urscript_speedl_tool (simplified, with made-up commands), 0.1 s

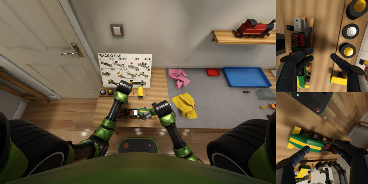R 61 773 230, -51 86 -1, -70 -42 -57, 64, tips 0 -41 145, 12 40 146, -12 40 146. L -96 784 362, -9 99 -12, 1 13 99, 44, tips 0 31 145, 12 -30 147, -12 -30 147. Base. Head 0 62. Camera 1684, 0 88 47, 100 0 0

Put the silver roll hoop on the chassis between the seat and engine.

right: speedl(in_tool([-0.001, -0.007, -0.009, -0.13, -0.80, 1.03]), a=5)
right: rq_move(125)
right: set_thumb([0.000, 0.000, 0.000])
right: set_index([0.000, 0.000, 0.000])
right: set_middle([0.000, 0.000, 0.000])
left: speedl(in_tool([-0.086, 0.187, -0.019, -0.20, 0.20, 0.43]), a=5)
left: rq_move(166)
left: set_thumb([0.000, 0.000, 0.000])
left: set_index([0.000, 0.000, 0.000])
left: set_middle([0.000, 0.000, 0.000])
set_base([0.000, 0.000, 0.00])
set_head([0.00, 0.00])
